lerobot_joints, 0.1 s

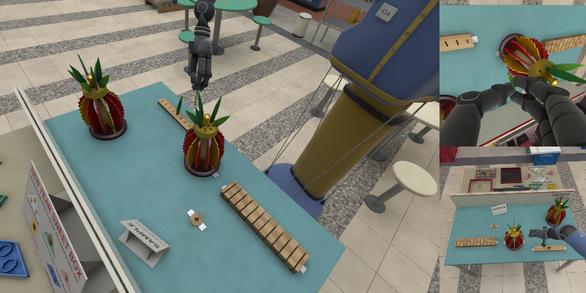R joints 101 59 -116 112 -41 4 45, 766 -249 309, 25 47 -85, -19 88 43, 0, tips 0 -7 175, 15 9 178, -15 6 176. Torso joints 900. Base. Camera 1063 435 813, -37 -54 -76, -90 43 13
{"j1.pos": 100.5, "j2.pos": 59.0, "j3.pos": -115.8, "j4.pos": 111.8, "j5.pos": -41.3, "j6.pos": 4.3, "j7.pos": 44.8, "grip.pos": 0, "thumb_x.pos": 0.0, "thumb_y.pos": -7.0, "thumb_z.pos": 175.2, "index_x.pos": 15.2, "index_y.pos": 9.0, "index_z.pos": 177.6, "middle_x.pos": -15.2, "middle_y.pos": 5.8, "middle_z.pos": 176.3, "t1.pos": 899.5, "forward.pos": 0.0, "left.pos": 0.0, "turn_left.pos": 0.0}

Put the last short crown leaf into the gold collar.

{"j1.pos": 102.2, "j2.pos": 55.6, "j3.pos": -114.6, "j4.pos": 112.5, "j5.pos": -42.9, "j6.pos": 7.0, "j7.pos": 45.2, "grip.pos": 0, "thumb_x.pos": 0.0, "thumb_y.pos": 0.1, "thumb_z.pos": 171.8, "index_x.pos": 15.2, "index_y.pos": 2.1, "index_z.pos": 174.9, "middle_x.pos": -15.2, "middle_y.pos": 2.5, "middle_z.pos": 174.9, "t1.pos": 898.6, "forward.pos": 0.0, "left.pos": 0.0, "turn_left.pos": 0.0}
